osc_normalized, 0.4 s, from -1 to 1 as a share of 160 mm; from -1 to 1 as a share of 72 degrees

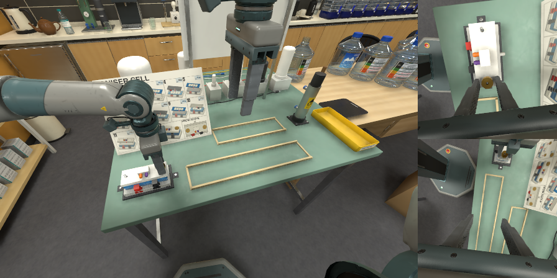R 467 -130 1118, 0 0 -100, 99 15 0, 68. L 475 111 878, 0 0 -100, 98 19 0, 37. Base. Camera 136 -11 1334, 70 -9 -71, -13 -99 0

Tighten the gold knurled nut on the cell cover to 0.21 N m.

[0.000, 0.000, 0.000, 0.000, 0.000, 0.000, -0.07, 0.001, 0.008, -0.008, 0.000, 0.001, 0.200, 0.42, 0.000, 0.000, 0.000]
